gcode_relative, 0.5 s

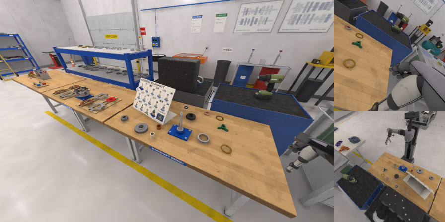R 494 -184 290, 9 22 -97, 97 -26 3, 81, tips 13 -10 103, 18 89 104, 3 90 105, -11 90 102. Base. Head 31 35. Camera 125 40 605, 71 43 -57, 52 -86 0

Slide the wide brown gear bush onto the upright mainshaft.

G91 G1 X0.3 Y0.2 Z-0.1
M100 (base) 32.6 121.9 0.4
